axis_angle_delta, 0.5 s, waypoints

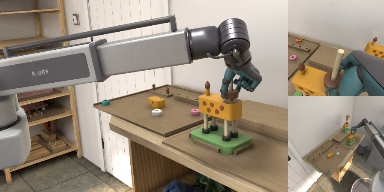R 692 -259 177, -7 45 -89, 99 17 0, 18, tips 16 19 122, 16 71 123, 7 32 70, -8 28 64, -17 31 56. Base. Camera 102 -1016 447, 37 89 -27, 91 -40 -6

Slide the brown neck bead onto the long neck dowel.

position: 0.0 0.0 -1.1; rotation: -0.98 0.00 -0.21 0.1; gripper: 1.9; thumb: 0.1 0.0 0.0; index: -0.1 0.1 0.0; middle: 0.0 -0.1 0.1; ring: -0.1 0.0 0.0; little: -0.1 0.0 0.0
base: 0.0 0.0 0.0
